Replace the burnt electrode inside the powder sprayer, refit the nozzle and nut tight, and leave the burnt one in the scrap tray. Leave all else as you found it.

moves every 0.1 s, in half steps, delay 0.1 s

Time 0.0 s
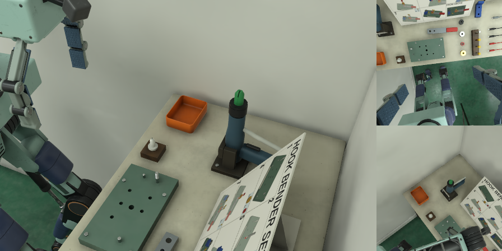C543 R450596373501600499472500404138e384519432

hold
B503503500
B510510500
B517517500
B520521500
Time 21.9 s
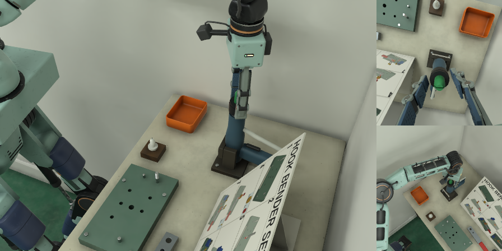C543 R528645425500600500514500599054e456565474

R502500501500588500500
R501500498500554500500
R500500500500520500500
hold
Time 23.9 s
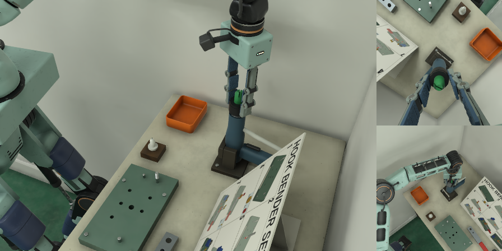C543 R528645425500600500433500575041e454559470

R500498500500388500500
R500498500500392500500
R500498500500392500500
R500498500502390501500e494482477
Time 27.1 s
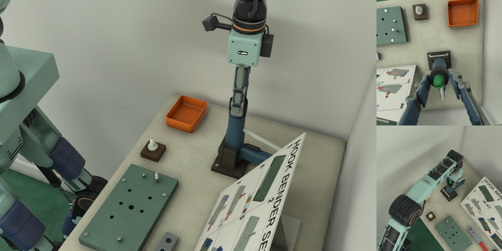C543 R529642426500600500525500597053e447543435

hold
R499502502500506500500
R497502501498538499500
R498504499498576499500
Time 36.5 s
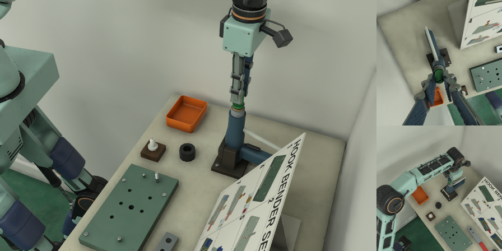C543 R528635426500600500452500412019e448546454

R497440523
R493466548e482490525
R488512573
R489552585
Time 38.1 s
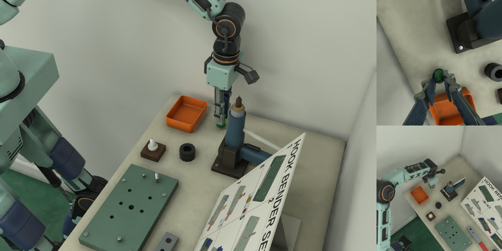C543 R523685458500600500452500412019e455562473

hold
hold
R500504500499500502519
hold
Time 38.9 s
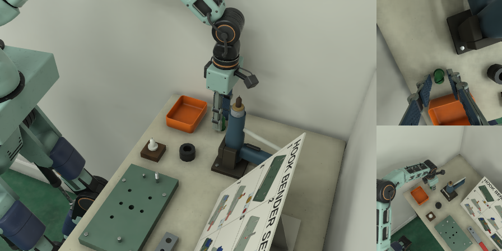C543 R523686458500600500452500412038e455562473

R500454500
R500430500
R500412500
R501400498e466456496
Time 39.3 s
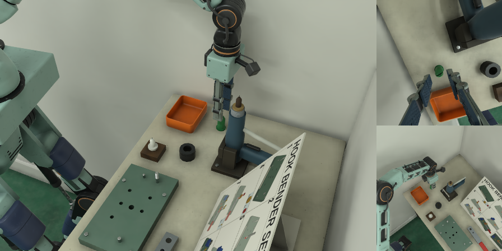C543 R523672457500600500452500412038e450555472

R501400494e467460494
R503400481e472464485
R505404469502500501500e480470478
R507406456
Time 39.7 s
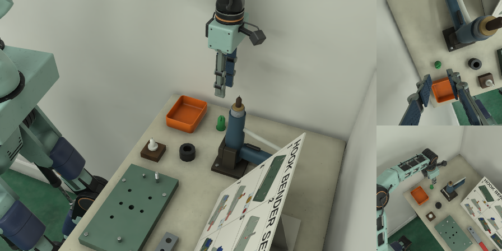C543 R524650454500600500452500412038e444547469

R509412446
R511424436
R514434426
R516456415
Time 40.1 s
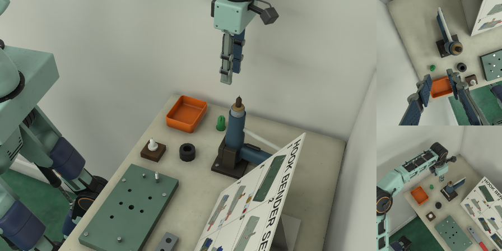C543 R526633440500600500452500412038e443543461

R516482411
R511522436
R507548465
R502556488
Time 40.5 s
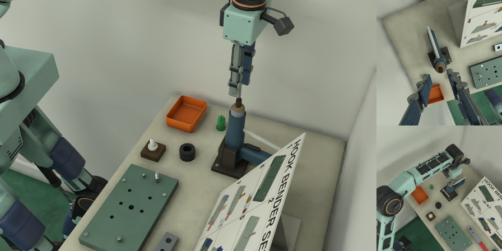C543 R529635426500600501452500412038e448546454

R500546496e511514508
R500528500
hold
hold
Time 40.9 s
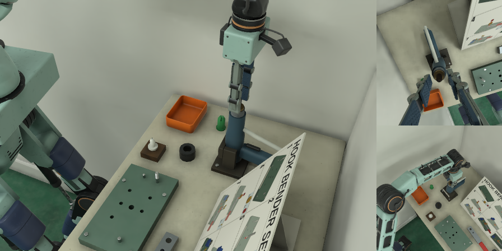C543 R529642426500600500452500412038e450548455

hold
R500500500500500500462
hold
hold
hold
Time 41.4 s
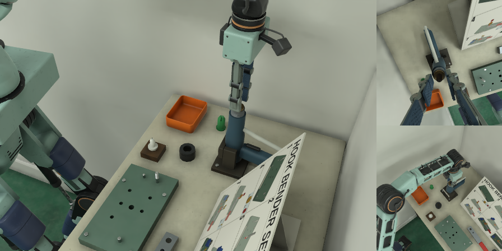C543 R529642425500600500452500412018e450548455

hold
hold
hold
hold
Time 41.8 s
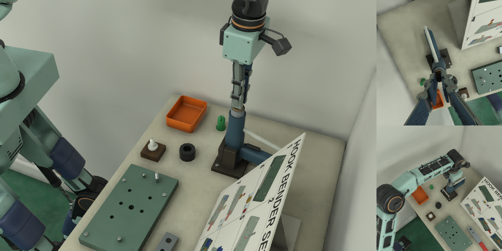C543 R529642425500600500452500412011e450548455

R500488500
R500466500
R493452510
R479456527
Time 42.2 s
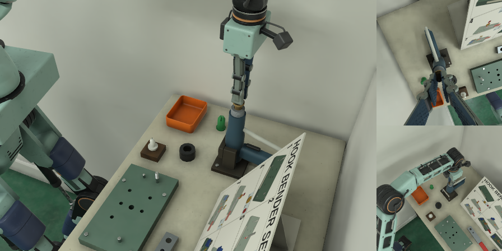C543 R528636426500600500452500412011e448546455

R464476547
R453508563
R446534571
R445546573
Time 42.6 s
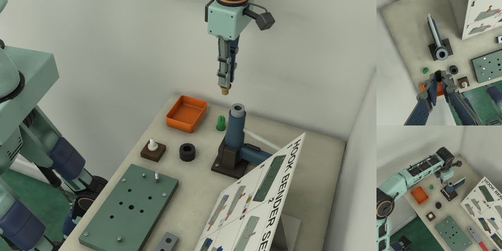C543 R519636439500600500452500412011e438539461

R446548571
R448550568
R447554569e471492532
R447554569e475496534
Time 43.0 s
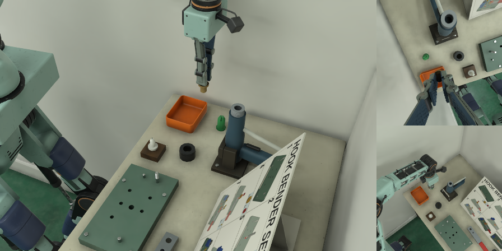C543 R507647454500600500452500412011e431536468

R454560561
R463572548
R477570531
R488556514
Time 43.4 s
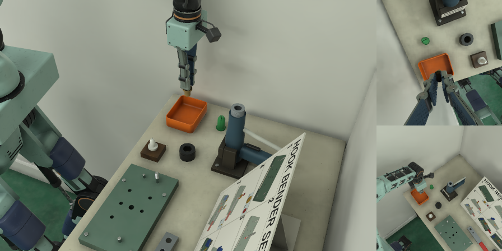C543 R499662465500600500452500412011e430538473

R496536503
R501516498
hold
hold
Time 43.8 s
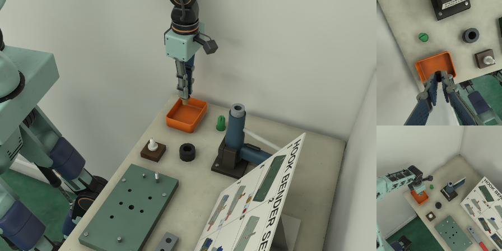C543 R499667465500600500452500412011e432540474

hold
R499524502
R500548500
R500560500
R501556498
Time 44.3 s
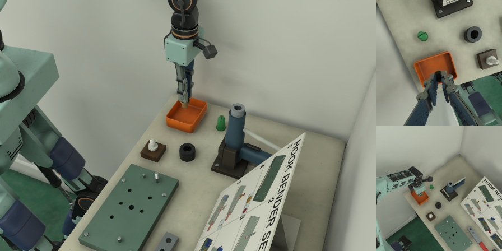C543 R498673465500600500452500412011e437543475

R500544500
R500530500
R500516500
hold
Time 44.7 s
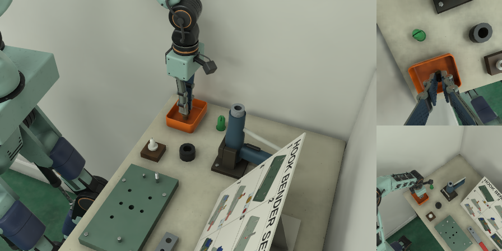C543 R498682465500600500452500412011e441547475

hold
R500502500500500500526
hold
hold
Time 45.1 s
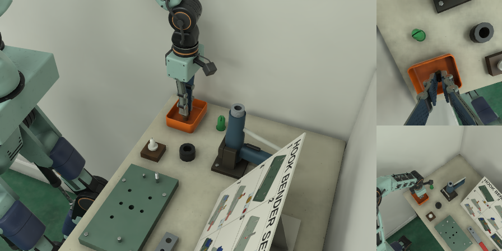C543 R499682465500600500452500412018e441547475

hold
hold
hold
R500484500
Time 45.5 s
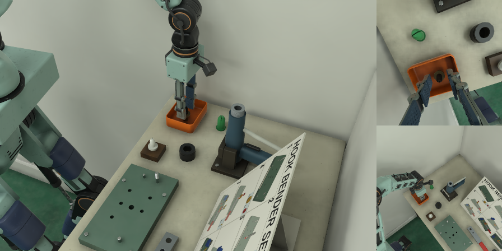C543 R498682465500600500452500412037e441547475

R500456500e473480504
R490436488
R477430467
R462448439
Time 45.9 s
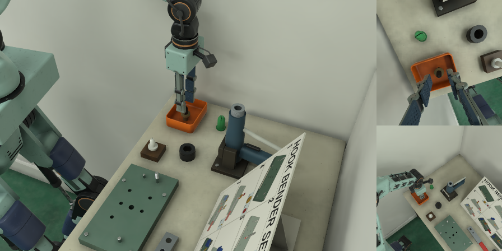C543 R497672463500600500452500412038e433540473

R449476416
R441496406
R438500404
R447500417
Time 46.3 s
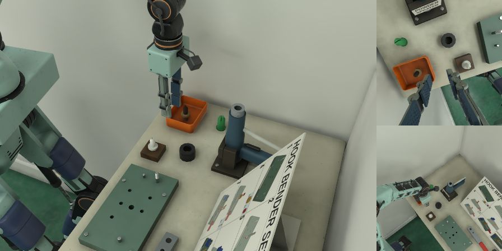C543 R486667445500600501452501412038e428533462

R459502437
R475502462
R489500483
hold
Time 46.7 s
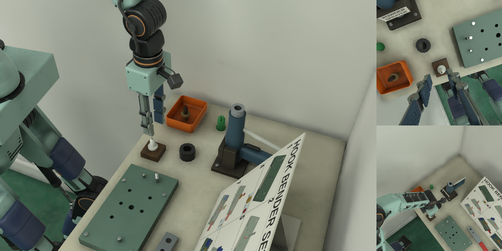C543 R479667433500600500452501412038e427531457

hold
hold
R499520502
R495540504e529518509
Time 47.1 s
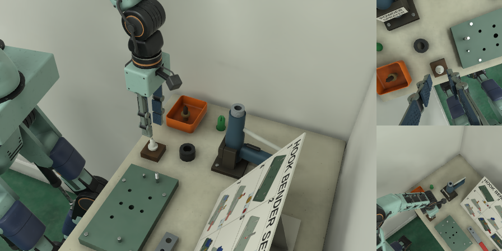C543 R479668433500600500453500412038e428531457

R495552504e538524509
R497554501
R498546499
R500532500
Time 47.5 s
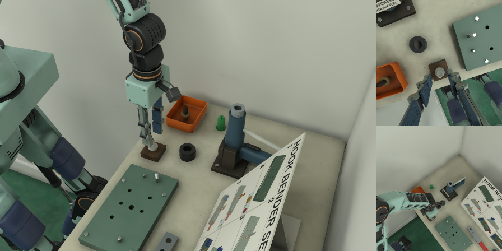C543 R478679433500600500452500412038e436537458

R500516500
hold
hold
hold
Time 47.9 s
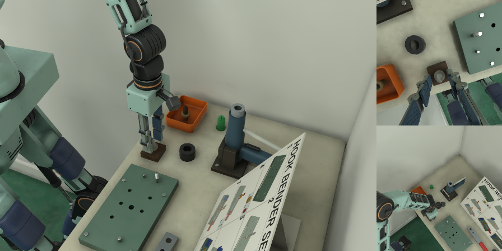C543 R478682433500600500452500412037e438538457

R500500500500500500462
hold
hold
hold
hold
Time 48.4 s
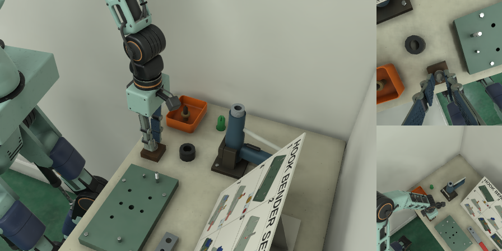C543 R478682433500600500452500412012e438538457

hold
hold
hold
R500486500
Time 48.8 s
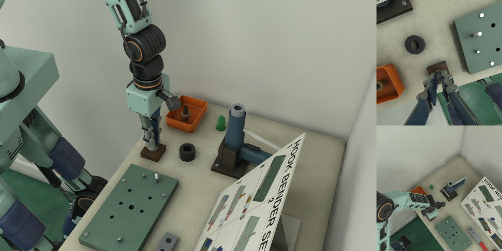C543 R478682433500600500452500412011e438538457

R500464500
R502438501
R504416500
R522406498
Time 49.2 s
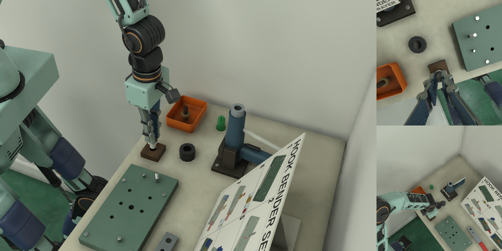C543 R478672433500600500452500412011e428531458

R545410492
R566418490
R577426487
R583428485e526514507
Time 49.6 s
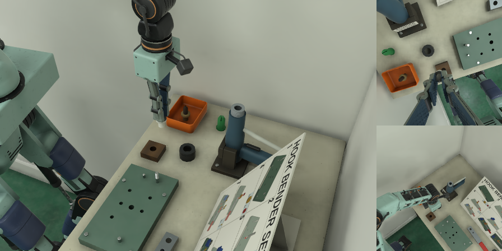C543 R488653432500600500452500412011e425529457

R584430486
R586434487
R590436484
R593446486
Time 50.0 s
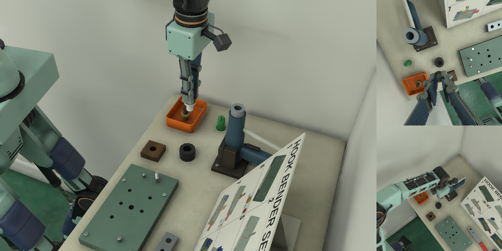C543 R506638429499600500452500412011e433534457

R598454486
R587468485
R567480488
R541490495
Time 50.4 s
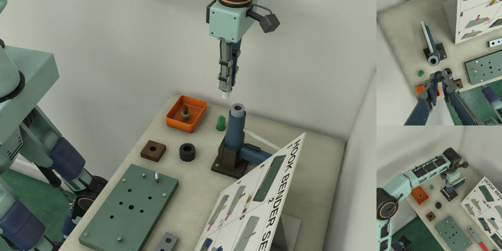C543 R525629426499600500452500412011e446544454

R517496498
hold
hold
hold
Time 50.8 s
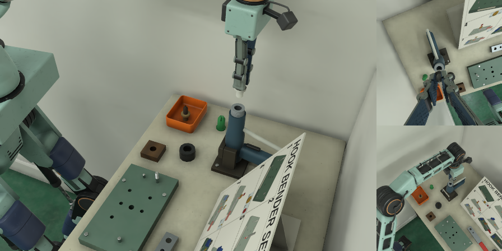C543 R529628425500600500452500412011e447545454

R502518501
R502536501e508512511
R502542501
R500536500
